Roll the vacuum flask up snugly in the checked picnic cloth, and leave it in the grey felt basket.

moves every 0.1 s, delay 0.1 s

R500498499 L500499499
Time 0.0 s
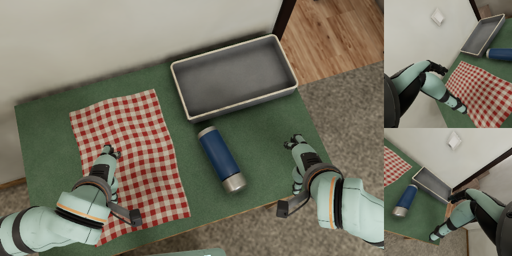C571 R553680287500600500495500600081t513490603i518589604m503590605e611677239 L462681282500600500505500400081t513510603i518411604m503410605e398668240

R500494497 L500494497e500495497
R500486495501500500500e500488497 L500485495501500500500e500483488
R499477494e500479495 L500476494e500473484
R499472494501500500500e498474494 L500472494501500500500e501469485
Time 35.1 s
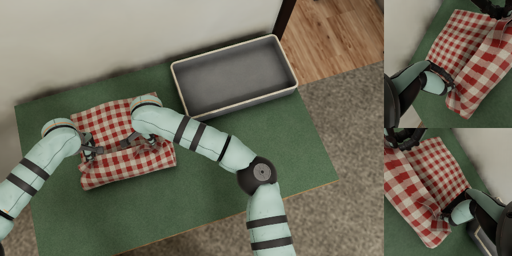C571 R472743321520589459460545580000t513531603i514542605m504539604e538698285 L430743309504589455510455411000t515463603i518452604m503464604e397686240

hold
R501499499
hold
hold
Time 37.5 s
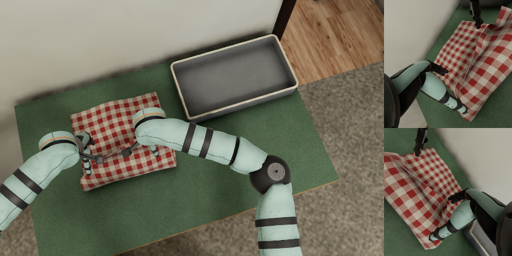C571 R472738319511596476459526587081t513490603i518589604m503590605e548696285 L431738307503597474512474404081t513511603i518414605m503410605e389681234

R503498488514500506500 L504497488514499502500
R503499487514500506500 L504499487515500502500
R503499486513501506500 L505500486515500502500e489500489
R503500486513501506500 L505500486514499502500e491501491
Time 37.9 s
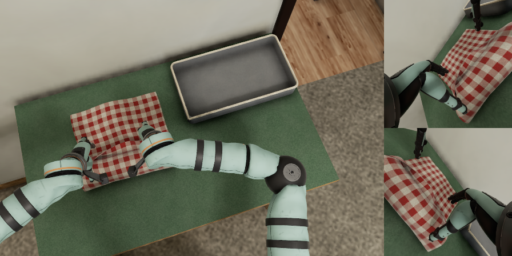C571 R472738315502600497458503591081t513490603i518589604m503590605e557698285 L432738303500600497513497401081t513511603i518414605m503410605e383680227

R503502486513500506500 L505501487514499501500e492505493
R503503488514500506500 L505503489515500502500e493508495
R502505490513500506500 L504505491514500502500
R501510493508500504500 L503510494508500501500
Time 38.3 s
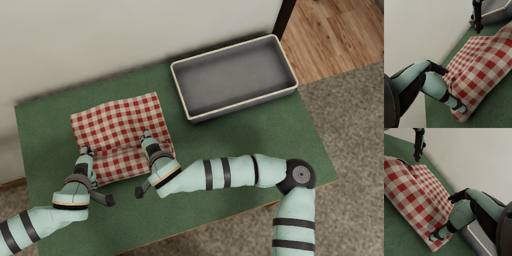C571 R473739310492598518460480589081t513490603i518589604m503590605e562702284 L434739299497598519514520403081t513511603i518414605m503410605e379683224

R500515497 L502515498503500500500
R499517500 L501517501
R499516502 L500517503
R499516503 L500516503
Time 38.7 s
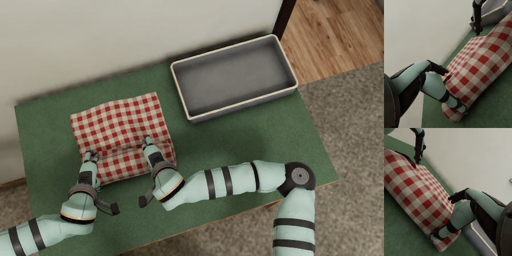C571 R473746310490597522460475588081t513490603i518589604m503590605e562707284 L435746299497597524514524404081t513511603i518414605m503410605e379688226

R498516503 L500516503
R499515502 L500514503
R499511502 L500511502
R500505501 L500505500
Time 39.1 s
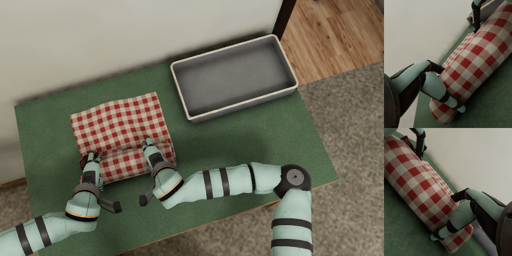C571 R472753311490597522460476588081t513490603i518589604m503590605e561712283 L435753301497597524514524404081t513511603i518414605m503410605e380693228

Li500496499
hold
Li500497499
Li500499500
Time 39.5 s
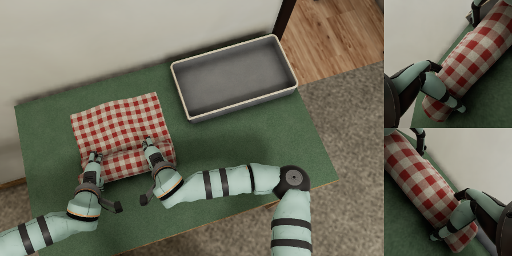C571 R472754312490597522460476588081t513490603i518589604m503590605e561712283 L434754301497597524514524404081t513511603i518410604m503410605e380693228

hold
Li500501500
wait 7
Rt500512502i500495501m500494500 Lt500495501i500510501m500506500
Rt500517502i500489501m500489500 Lt500489501i500516501m500512500
Ri500488501m500489500 Lt500488501i500515501m500512500
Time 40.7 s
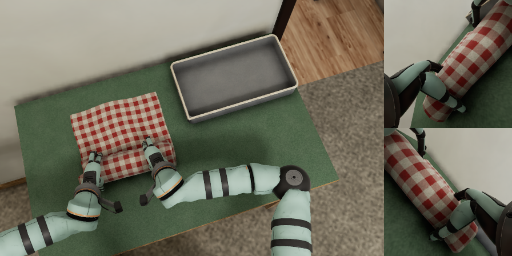C571 R472754312490597522460476588079t513495604i518586605m503586605e561712283 L434754301497597524514524404080t513508604i518417605m503414605e380693228

Rt500505500i500488500m500489500 Lt500487500i500506500m500512500
Rt500507500i500495501m500499500 Lt499499500i500502500m500505500
Rt501526498i499484501m500494499 Lm500505500
Rt502543492i499473498m500488498 Lt500482501i500513501m500505500
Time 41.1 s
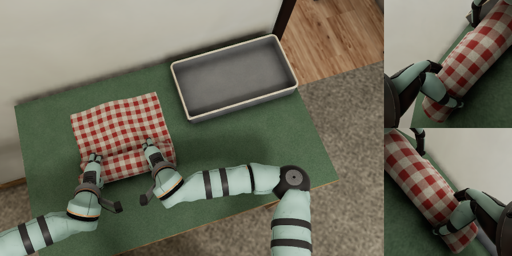C571 R472754312490597522460476588066t513500604i518580605m503577606e561712283 L434754301497597524514524404067t513503604i518422605m503424605e380693228

Rt503546489i499469497m500486498 Lt501464497i499523499m500510499
Rt503546488i500468497m500485498 Lt503451491i499531496m501514498
hold
R500498498498500499500t502546487i500468496m501484498 L501499499498500500500t502454490m501515497
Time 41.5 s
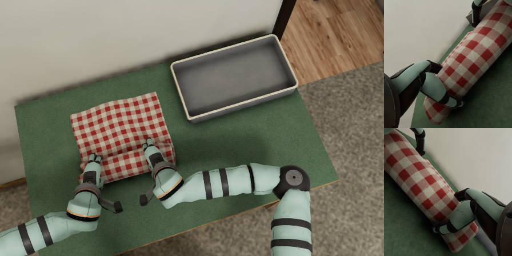C571 R472754312490597522460476589063t515503604i517579605m503577605e561712283 L434754301496597524514524404062t514499604i517424605m503425605e380693228

R501498496494500497500i500467496m501483498 L502498497494500499500i500532495m500516497e504492503
R501498494490499496500t501542490i500470497 L502497494489501499500
R502498493487499494500t500535493i500474498m501486498 L503497493485501498500t502455489
R502498492485500493500t499528497i500478500m501488499 L503497492483500498500i500533495
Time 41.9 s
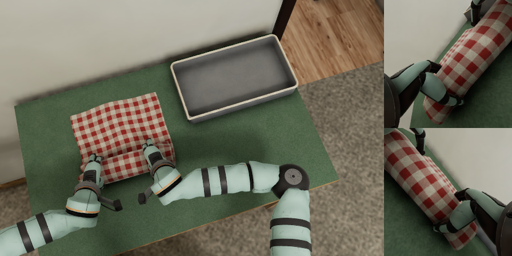C571 R472754310495599511460488591062t516504604i517580605m503577606e559709284 L435754299498599513515513402061t515498604i517424605m503425605e382689229

R502498492485500493500t498522498i500482500m501490499 L503497492482501498500i500532495m501517497
R502497492485499493500t498518499i500485501m500492500 L503497492482501498500t500459491i499530496m501516498
R502497492484499493500m500492499 L503498492483501498500t500463493i499528497m501515498
R502498492484500493500t499528497i500479500m500489499 L503498492483501498500t499466494i499526497m501514498
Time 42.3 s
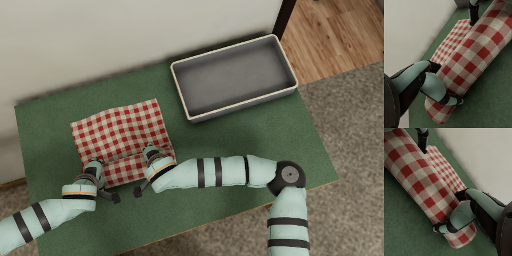C571 R474754306506599487460514590063t515503604i517580605m503577606e555705285 L436754295502599487515486402060t516497604i517424605m503425605e385685231

R502498492485500493500t500541491i500471497m501484497 L503498492483500498500t499467495i500525498m501513498
R502498493486499494500t502548486i500466495m501482497 L503498493484500498500t499469496i500524498
R502498494489499495500t502549486i500466495 L502499494487501498500t499470496i500523498m500512498
R502498496493500497500t502547487i500467496 L502499495492501499500
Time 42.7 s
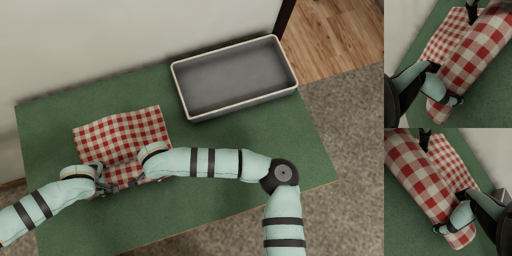C571 R475754303515593466462538585061t515503604i517578604m503576605e551702285 L437754292505593463514463408060t516497604i517424605m503425605e388684234

R501497498497500499500t501544488i500469496m500484497 Lt498471497i500522499
Rt501541490i499471497 L500498498499500500500t498472497
Rt500539492i499473498m500486498 Lt498473497i500521499m501511499
R500498499t500532495i500477499m500488499 Lt498471497i500522499m501512499
